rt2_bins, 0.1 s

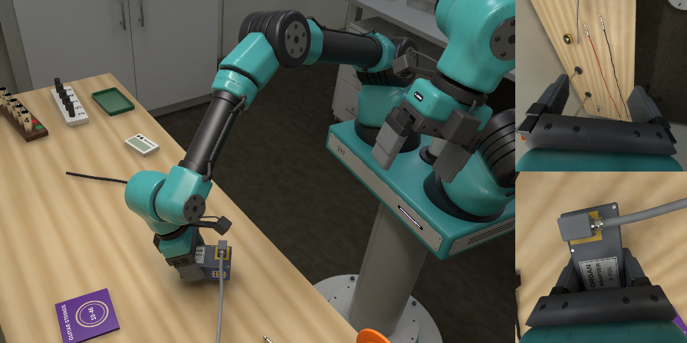R 672 59 51, -35 18 -92, 46 89 0, 60. L 466 336 443, 32 0 -95, -92 26 -31, 94. Camera 922 701 836, -40 -68 -62, -89 46 7

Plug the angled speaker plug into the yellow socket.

0 128 128 122 128 128 128 120 128 128 128 128 128 128 0
